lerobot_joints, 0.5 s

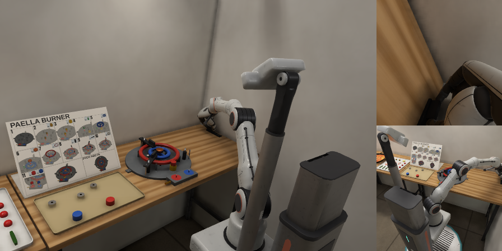R joints 27 41 65 -13 28 -49, 806 -411 30, 8 -57 -82, 99 13 0, 22, tips 21 35 176, 22 95 178, 9 62 98, -14 57 87, -30 57 79. Torso joints 301. Base. Camera -480 796 760, 72 -57 -39, -58 -81 12
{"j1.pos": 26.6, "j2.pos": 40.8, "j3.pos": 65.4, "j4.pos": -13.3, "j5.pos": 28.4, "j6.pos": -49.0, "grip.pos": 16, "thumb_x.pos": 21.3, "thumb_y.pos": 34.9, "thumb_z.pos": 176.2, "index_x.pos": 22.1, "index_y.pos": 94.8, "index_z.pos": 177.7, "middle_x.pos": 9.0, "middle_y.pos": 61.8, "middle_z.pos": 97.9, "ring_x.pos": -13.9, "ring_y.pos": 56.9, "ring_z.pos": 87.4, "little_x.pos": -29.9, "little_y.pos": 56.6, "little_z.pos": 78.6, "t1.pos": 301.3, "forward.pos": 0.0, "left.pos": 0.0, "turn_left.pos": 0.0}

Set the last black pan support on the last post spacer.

{"j1.pos": 26.6, "j2.pos": 40.3, "j3.pos": 64.3, "j4.pos": -13.5, "j5.pos": 30.2, "j6.pos": -49.7, "grip.pos": 5, "thumb_x.pos": 23.4, "thumb_y.pos": 61.1, "thumb_z.pos": 169.3, "index_x.pos": 25.1, "index_y.pos": 71.7, "index_z.pos": 170.8, "middle_x.pos": 9.1, "middle_y.pos": 61.9, "middle_z.pos": 90.4, "ring_x.pos": -13.8, "ring_y.pos": 58.6, "ring_z.pos": 81.2, "little_x.pos": -29.9, "little_y.pos": 58.3, "little_z.pos": 73.8, "t1.pos": 301.4, "forward.pos": 0.0, "left.pos": 0.0, "turn_left.pos": 0.0}
